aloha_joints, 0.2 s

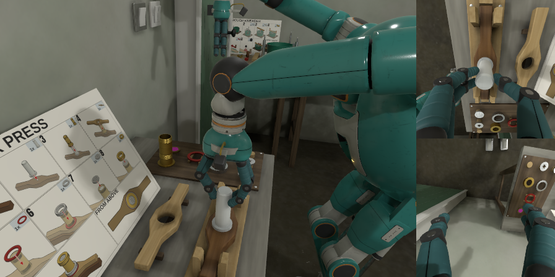R joints 124 62 -77 85 -70 102 143, 524 -174 295, 0 0 -100, 0 100 0, 126, tips 0 -75 146, 12 74 147, -12 74 147. L joints 110 88 -98 96 -76 75 16, 501 388 108, 1 0 -100, 97 -23 1, 23, tips 0 20 145, 12 -19 147, -12 -20 146. Torso joints 432. Camera 518 863 473, 3 -89 -45, -100 -5 2
[1.924, 1.528, -1.710, 1.682, -1.334, 1.305, 0.281, 0.18, 0.000, 0.020, 0.145, 0.012, -0.019, 0.147, -0.012, -0.020, 0.146, 2.163, 1.077, -1.339, 1.477, -1.220, 1.778, 2.488, 1.00, 0.000, -0.075, 0.146, 0.012, 0.074, 0.147, -0.012, 0.074, 0.147, 0.432]

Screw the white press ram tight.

[1.921, 1.530, -1.705, 1.682, -1.331, 1.303, -0.194, 0.06, 0.000, 0.010, 0.142, 0.012, -0.011, 0.144, -0.012, -0.013, 0.144, 2.165, 1.077, -1.338, 1.477, -1.219, 1.779, 2.489, 1.00, 0.000, -0.075, 0.146, 0.012, 0.074, 0.147, -0.012, 0.074, 0.147, 0.432]
